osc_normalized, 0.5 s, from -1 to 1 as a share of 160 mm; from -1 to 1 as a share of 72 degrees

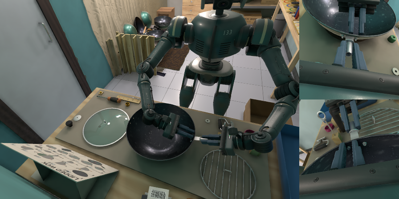R 566 4 100, -8 95 -30, 99 4 -15, 15. L 580 68 105, 0 -90 -43, -100 1 -1, 14. Base. Camera 1004 55 748, -63 -35 -69, -40 91 -10

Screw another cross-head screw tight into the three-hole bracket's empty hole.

[-0.010, -0.005, 0.003, 0.034, -0.291, 0.155, 0.73, 0.000, 0.000, 0.000, 0.000, 0.000, 0.000, 1.00, 0.000, 0.000, 0.000]
